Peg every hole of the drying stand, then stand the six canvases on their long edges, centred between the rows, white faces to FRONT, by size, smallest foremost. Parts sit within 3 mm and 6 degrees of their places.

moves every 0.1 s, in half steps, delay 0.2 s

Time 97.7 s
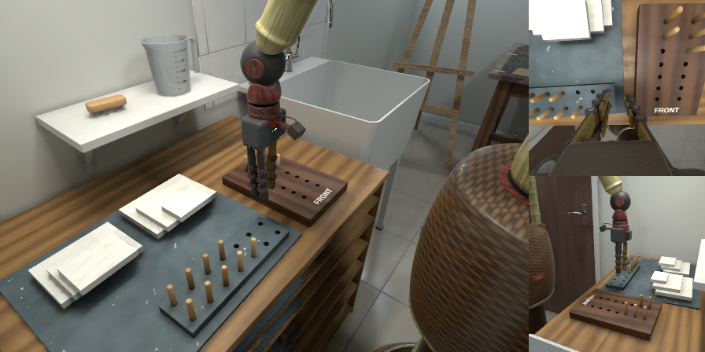C534 R497611396500600501559499581029e551453376

R483508399
R488514424
R492518453
R497512480
R500502494
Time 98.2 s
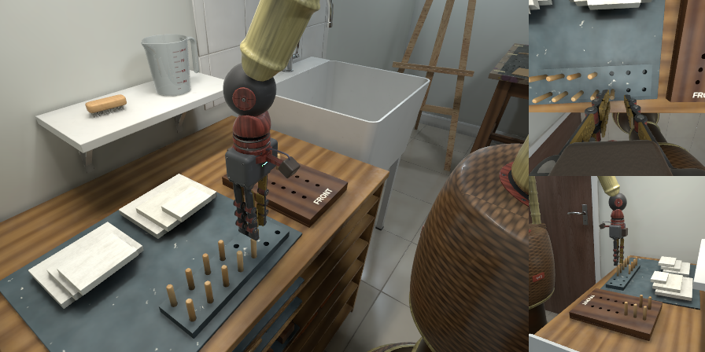C534 R493614372501600501558499581029e546455363

hold
hold
R502514499
R502530499500498500494
R502538501
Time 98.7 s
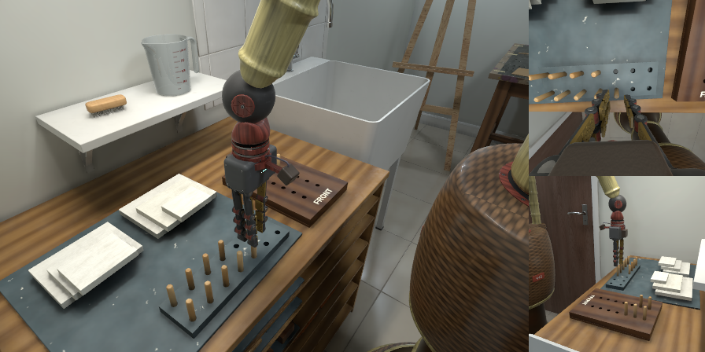C534 R493616371500600500558500581029e545456363

R501532502501500502500
R504518499
R504502499
hold
R502496499500500500476
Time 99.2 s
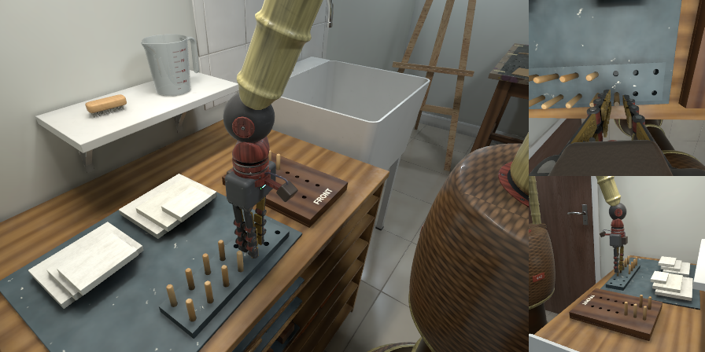C534 R493623371500600500558500582023e541461364

hold
hold
hold
hold
hold
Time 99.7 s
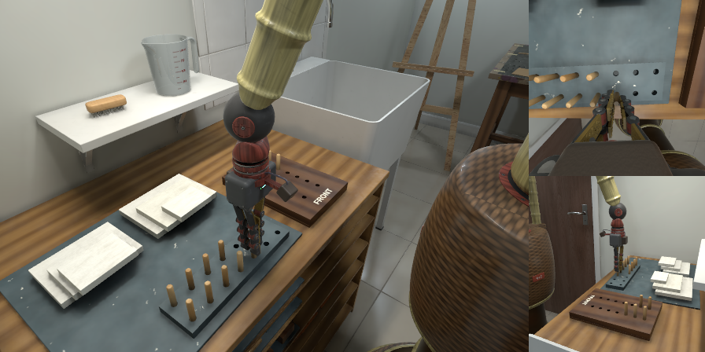C534 R493623371500600500558500582010e541461364

hold
hold
R504494499
R504478499
R502460501
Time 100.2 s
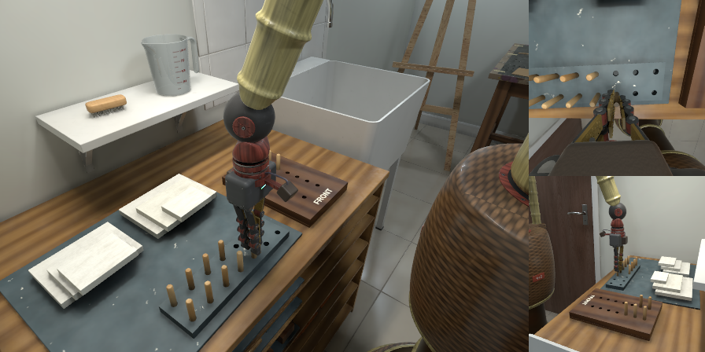C534 R493623371500600500558500582009e541461364

R504446509
R504446522
R504456553
R506470583
R508484601500502500500
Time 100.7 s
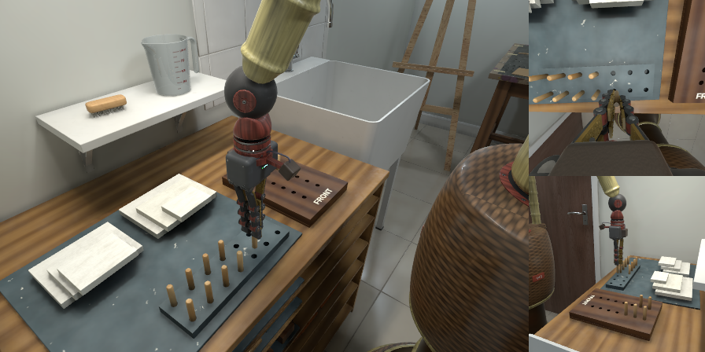C534 R493612377500600500558500582009e548454366

R510492607
R510496609502502499500
R510496609502502499500
R510498607502502499500
R510498607
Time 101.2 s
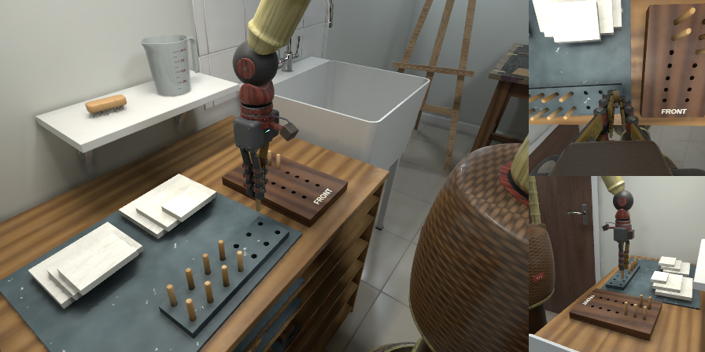C534 R495610405500600499559501581009e550455381

R510498609504504499500
R510498609
R509506603
R508514591
R506522562
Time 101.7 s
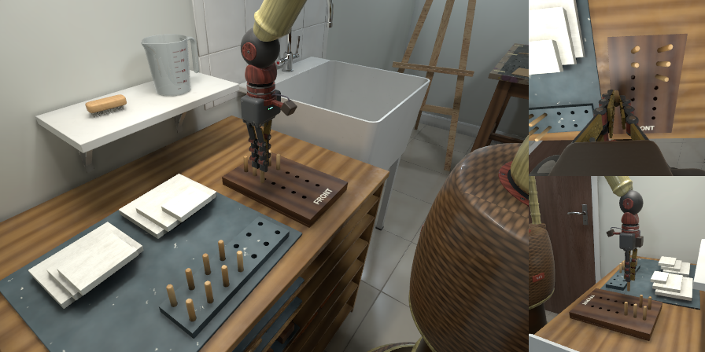C534 R497611434500600499561500579009e551460397

R504528532
R503524510502500501500
R504514499
R504510499
R502510499
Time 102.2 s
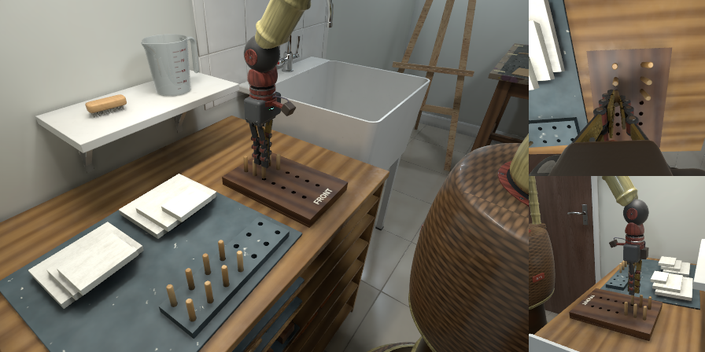C534 R497617443500600500561500579009e550466403

R502508499
hold
hold
hold
R502506499
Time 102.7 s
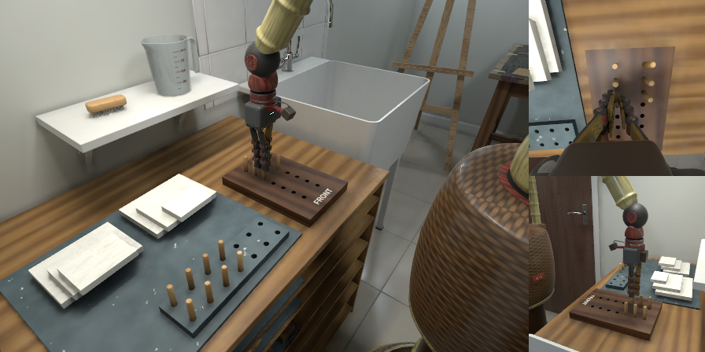C534 R497619443500600500561500579009e549468403

R502516499
R504518499
R502512501501500502510
hold
hold
R502502499
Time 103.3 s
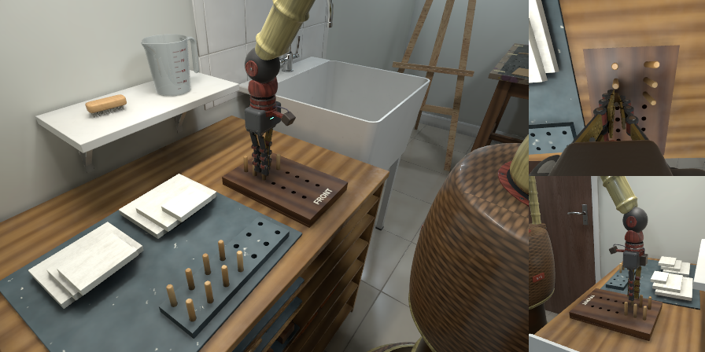C534 R497623443500600500561500579008e548470404

hold
hold
R504490499500500500512
R504472499
R501452498
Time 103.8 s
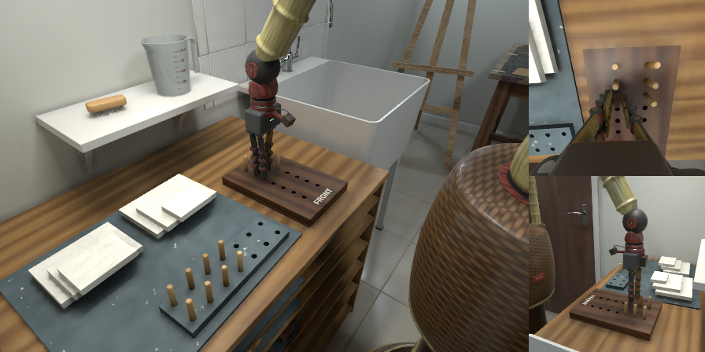C534 R497624443500600500561500579020e548470404

R496440486
R493444465
R481462428
R472480396
R468494378500498500500
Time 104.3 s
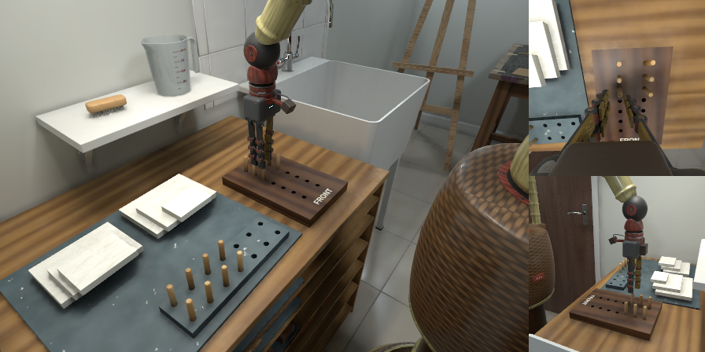C534 R495612438500600500561500579030e551461397

R465496375
R465496375498496501500
R467496374
R466498372498498501500
R466500372498498501500
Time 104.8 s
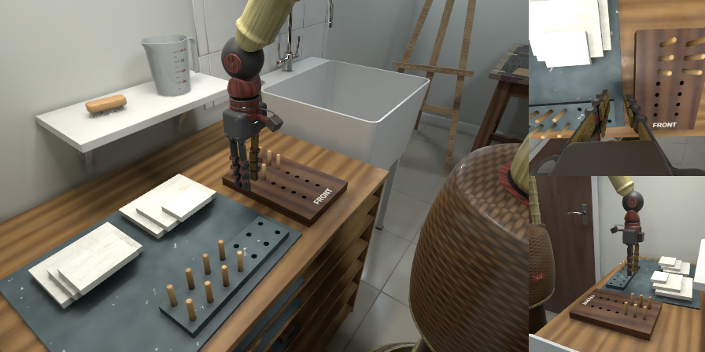C534 R486611405500600501559499581030e545458378

R466504381
R470508394498498501500
R479514423
R489518451
R496512478
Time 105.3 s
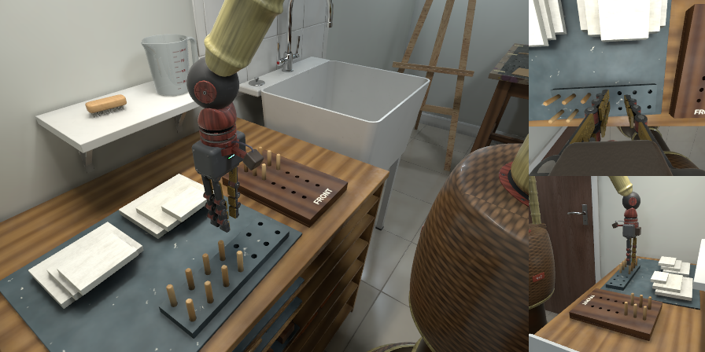C534 R477613374500600501558499581030e539460363

hold
hold
hold
R502512499
R502528499498500501494
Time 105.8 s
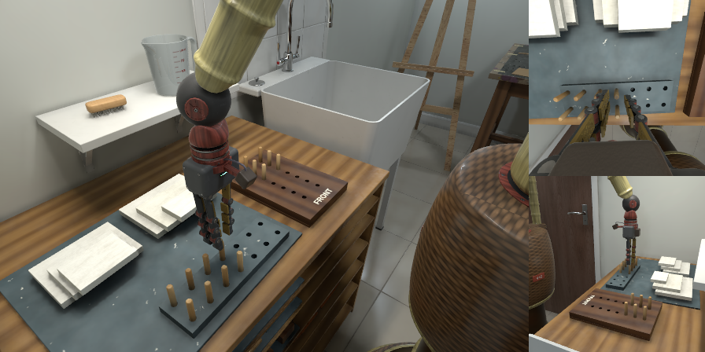C534 R476615369500600500558500581030e538461362

R502538501
R501532502
R502518499
hold
hold
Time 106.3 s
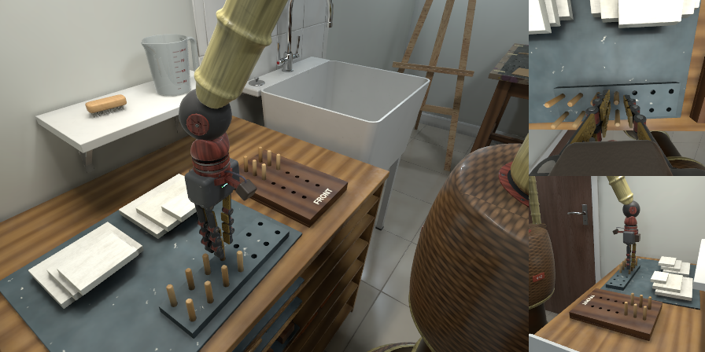C534 R476623370500600499558500581024e534467363

R504496501500500500476
Re484498500
hold
hold
R504496499
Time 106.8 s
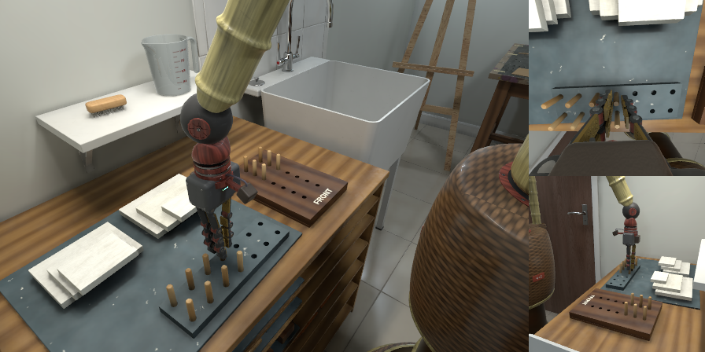C534 R476623370500600499558500581010e534466363

hold
R502494499
R502478499
R502460501
R505450505
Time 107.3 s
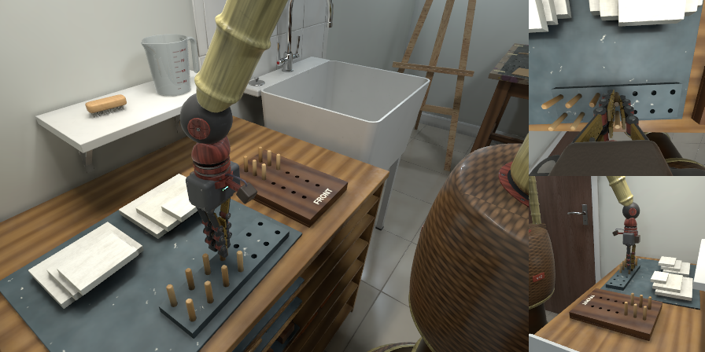C534 R476623370500600499558500581009e534465363

R510448516
R523458541
R535470569
R544484588
R547490593
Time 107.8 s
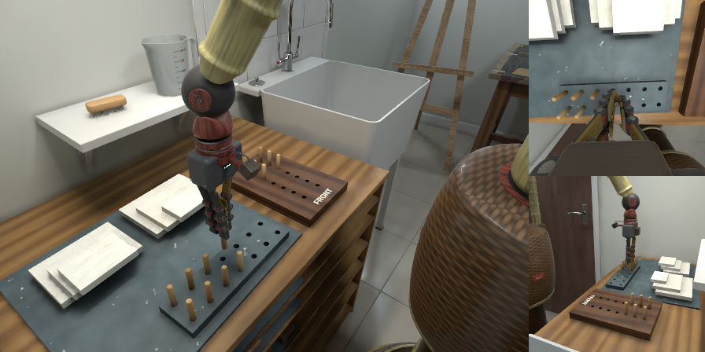C534 R479612376500600499558501581009e541457367

R547494593502502499500
R545496592
R547498593
R547498593502502499500
R548496595
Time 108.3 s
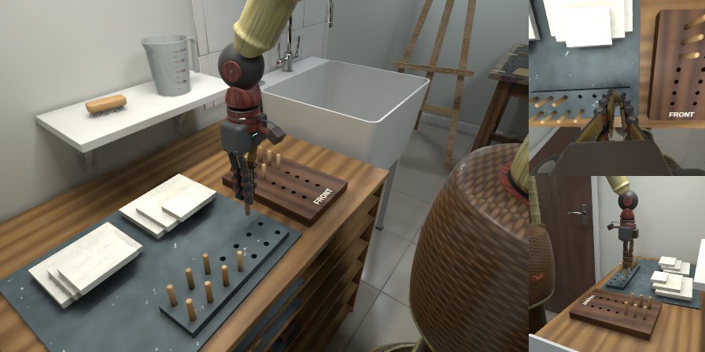C534 R491610401500600499559501581009e548455381

R546496595502502499500
R546496593
R547498593502502499500
R547498593
R546500593502502499500
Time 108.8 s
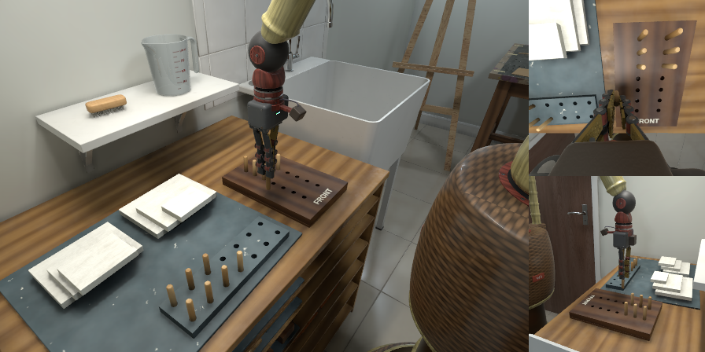C534 R503610426500600499560501580009e555456395

R542504588
R539514577
R528522552
R515528525
R504522507
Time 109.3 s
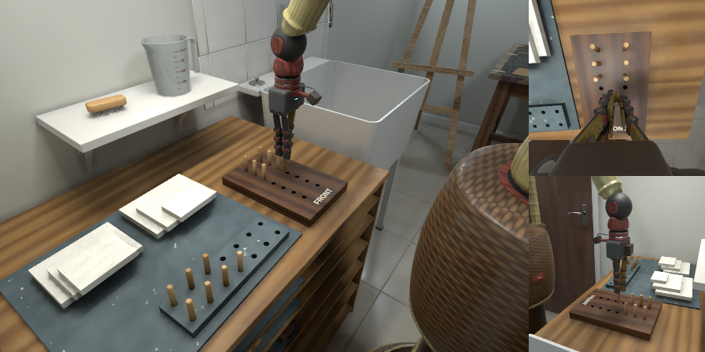C534 R513613449500600499561501579009e560461407

R502514501
R504510499
R504512499
hold
hold
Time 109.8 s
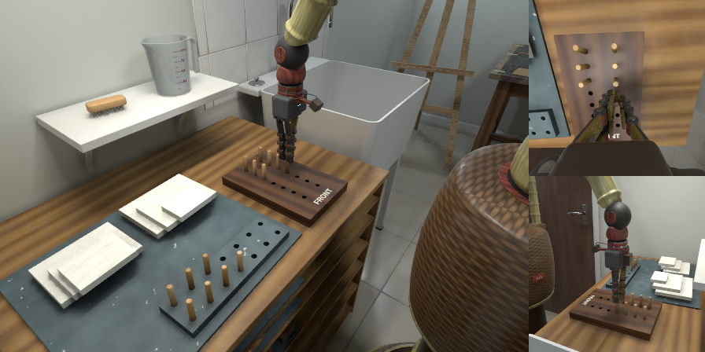C534 R514619451500600500561500579008e558464409

hold
R502506499
R502516499
R502518499
R502512499500500500510
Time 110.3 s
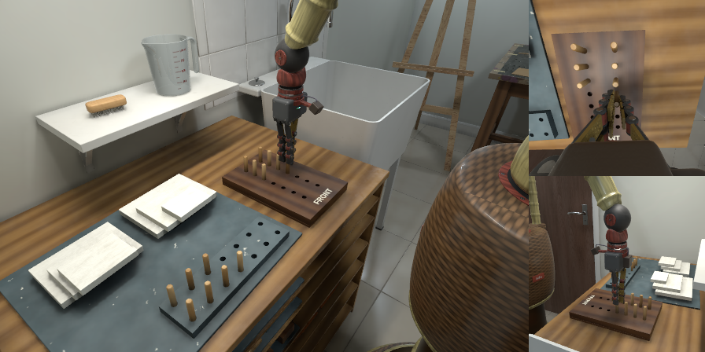C534 R514621451500600500561500579008e557466410

hold
hold
hold
hold
hold
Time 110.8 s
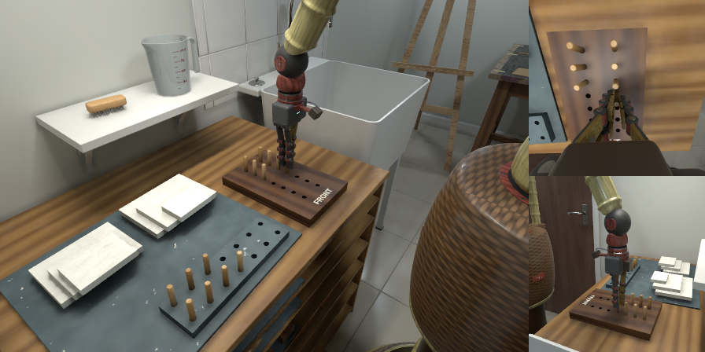C534 R514623451500600500561500579009e557467410

hold
R504496499
R504494499501500502511
R502478499
R502458499
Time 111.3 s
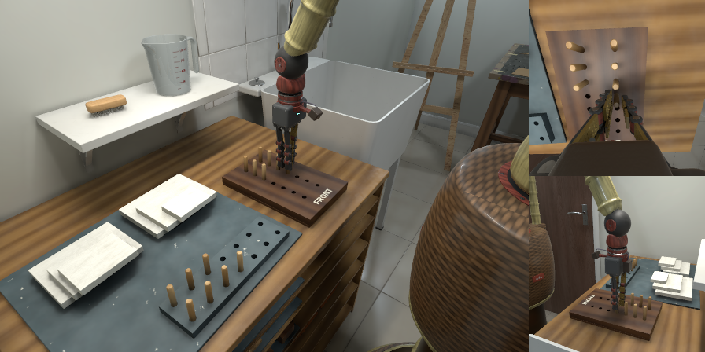C534 R514624451500600500561500579020e557467410

R498444492
R496442476
R486456446
R473476414
R467492393
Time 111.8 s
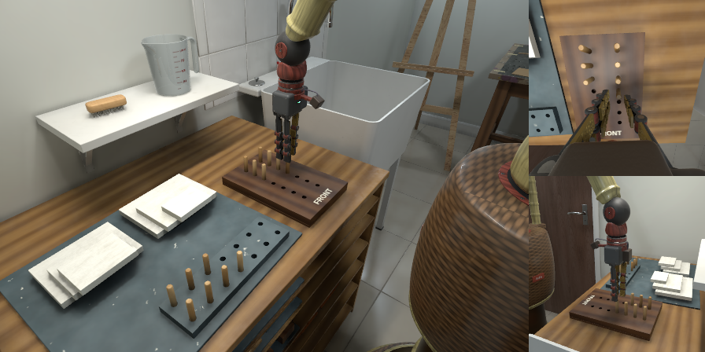C534 R513612448499600500561500579030e560458403

R463496386499498498500
R465498385
R465498385498498501500
R467496385
R465496385499498502500
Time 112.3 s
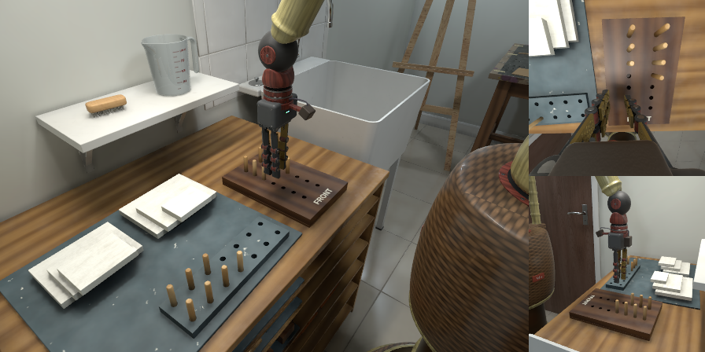C534 R504611419501600501560499580030e554454387

R465496383498496501500
R465498383
R463500386
R466502387
R470506394496498501500
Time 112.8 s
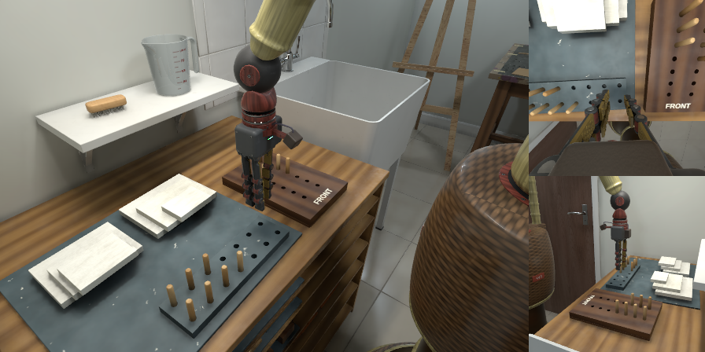C534 R494611387501600501558499581030e548453369

R473508408
R480514433
R487516458499500502500
R497512480
hold
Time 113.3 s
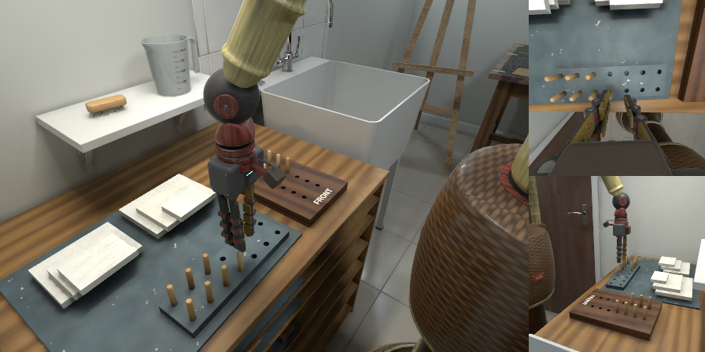C534 R487614364501600501558499582030e543456358

hold
hold
R502512499
R502528499500500500494
R502538499
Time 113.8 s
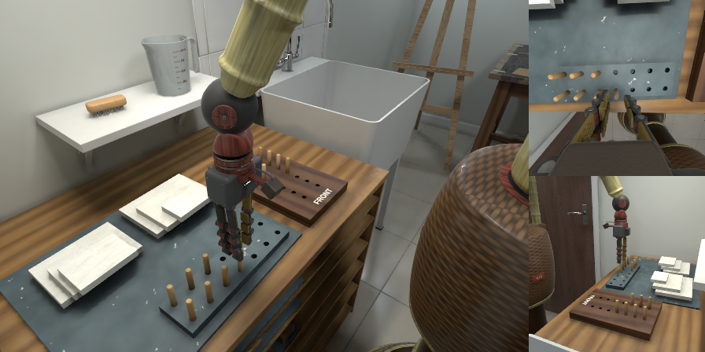C534 R486615362500600500558500582030e542458358

R502532499
R502518499
hold
hold
R504494501500500500476
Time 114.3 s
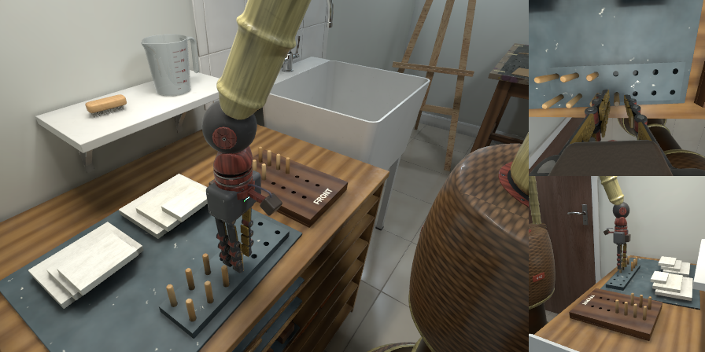C534 R486624362500600500558500582025e538463358

hold
hold
hold
hold
hold
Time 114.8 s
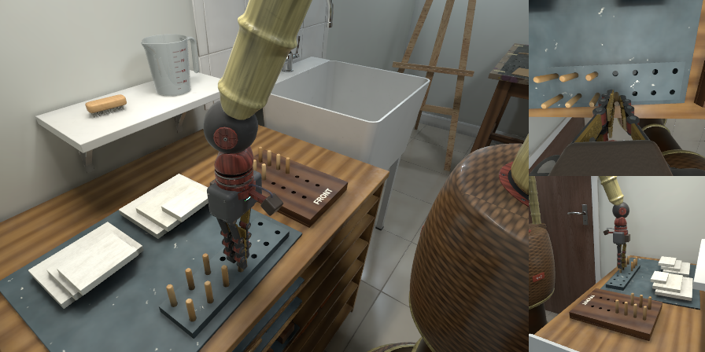C534 R486623362500600500558500582010e538462358

R502494499
R502480499
R502462501
R503450505
R506450515
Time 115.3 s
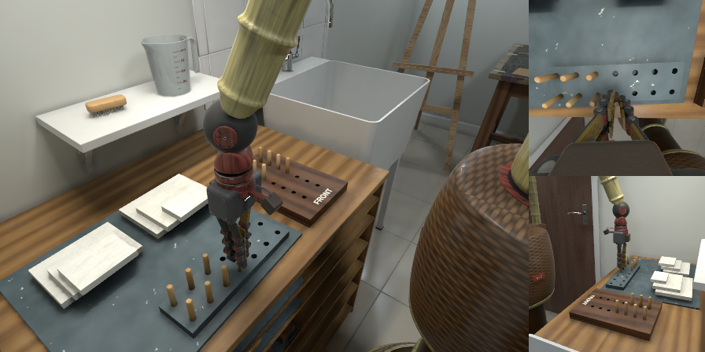C534 R486621362500600500558500582008e540460358

R514460544
R520470573
R524482591500502500500
R526490599
R529496600502502499500
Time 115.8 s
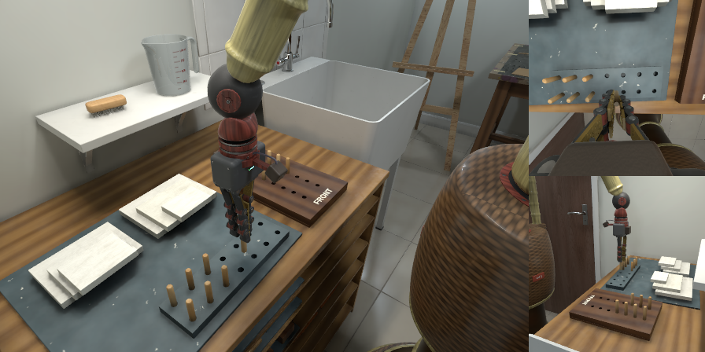C534 R489611374500600499558501582008e546454366

R526498599
R526498599502502499500
R527496601502502499500
R527496601502502499500
R527498601502502499500
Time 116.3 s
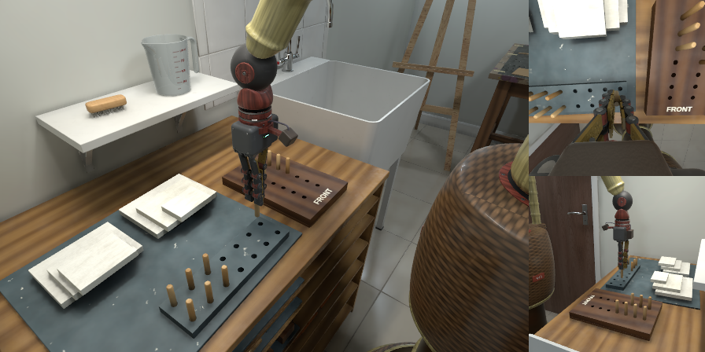C534 R495611401500600499560501580008e550454381

R527498601502502499500
R524500599
R525506593
R523514581
R514522554
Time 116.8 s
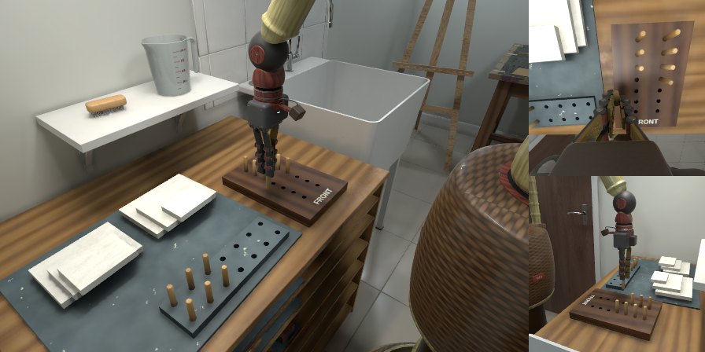C534 R501611428500600499561501579008e554458395

R507528527
R504522509
R504512501
R504510499
R504512499
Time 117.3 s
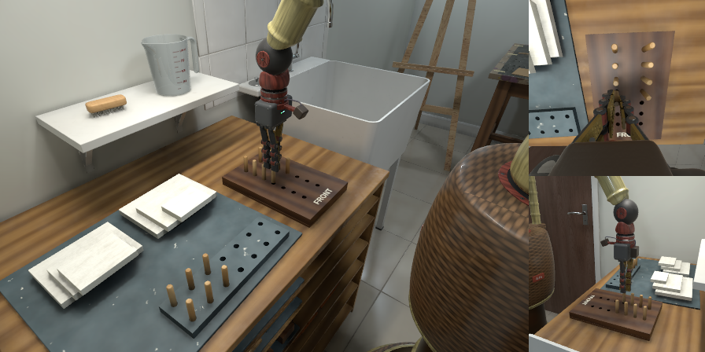C534 R504617438500600500561500580008e553463401

R502508499
hold
hold
hold
R502506499
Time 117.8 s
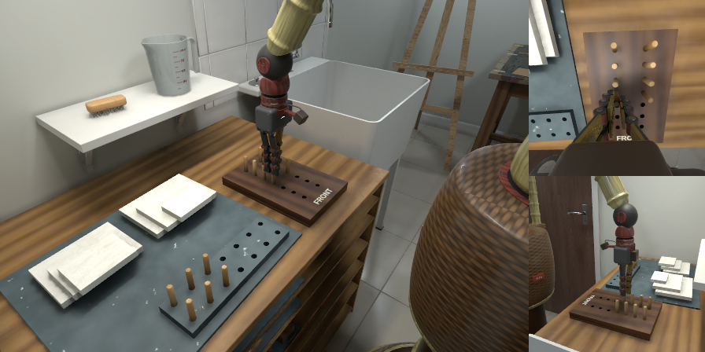C534 R504620438500600500561500580008e552464401

R502516499
R502516499
R502510499501502502510
Re487508512
R504504499500500500500
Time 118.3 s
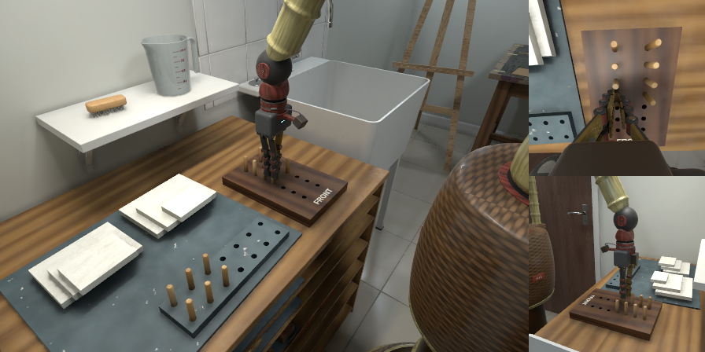C534 R504623438500600500561500579008e551466402

hold
hold
R502494499
R502490499501500502511
R502474499
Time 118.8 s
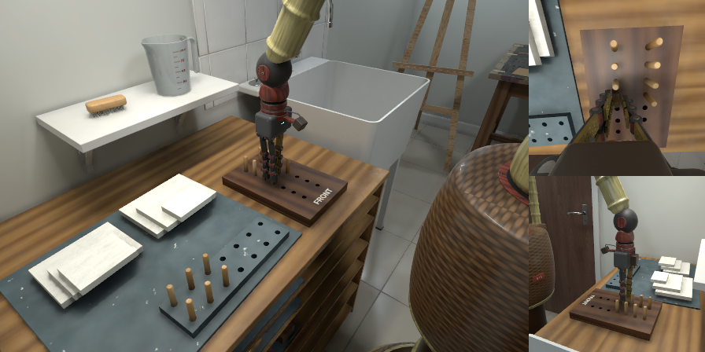C534 R504624438500600500561500579019e550467403

R502456499500500500500
R497444490
R491444473
R476460440
R462478411
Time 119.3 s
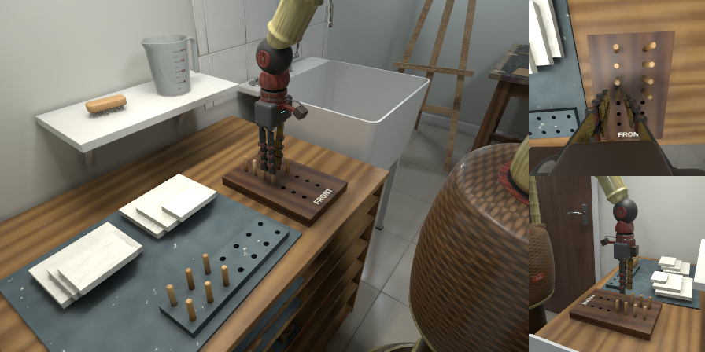C534 R503613435500600500561500579030e553459398

R453492393
R449494387500498500500
R451496385498496501500
R453496384
R453498386498498501500
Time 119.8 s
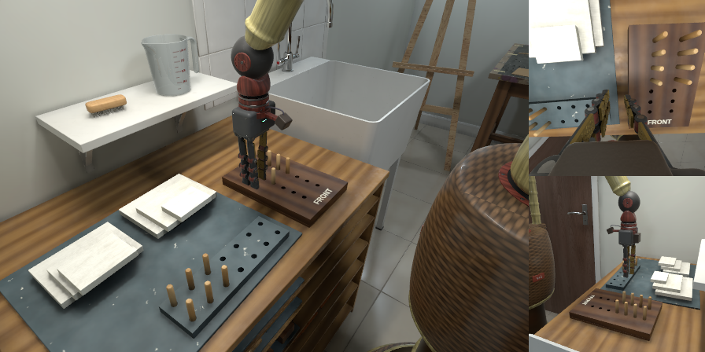C534 R490611407500600501560499580030e547457382

R451498387498498501500
R449500385498496501500
R449500385
R453504394
R459508407
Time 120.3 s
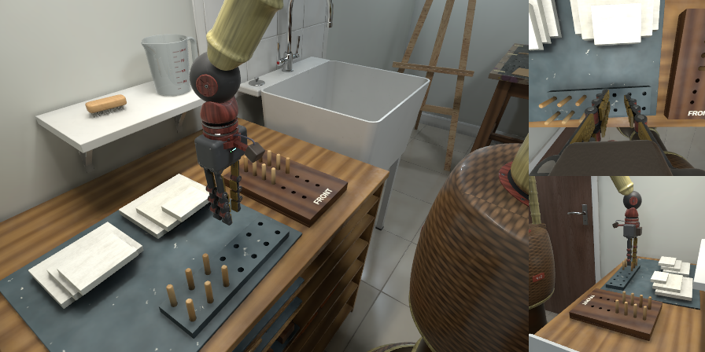C534 R477611377501600501558499581030e539458365

R474514432
R482514457
R493510481
R498502494
hold
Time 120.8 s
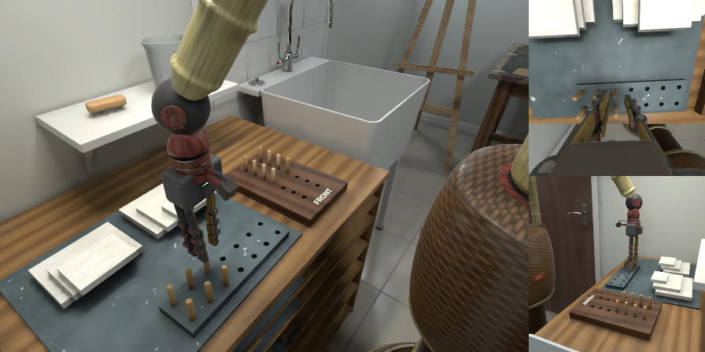C534 R469615360501600501558499581030e534463357

hold
R504512499
R504530499501500502494
R504538499
R500532500
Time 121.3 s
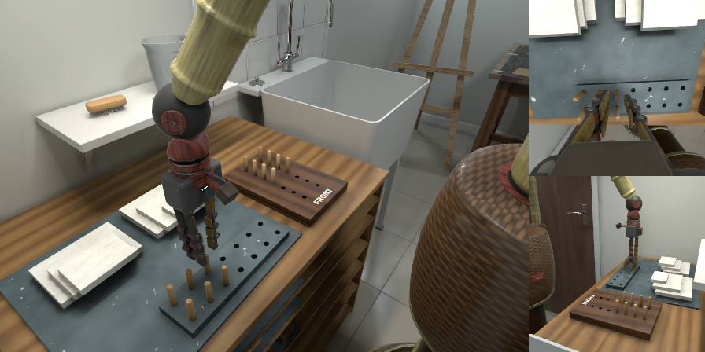C534 R470619360500600500558500581030e533465357

R502518499
hold
hold
R504496501500500500476
R502496501
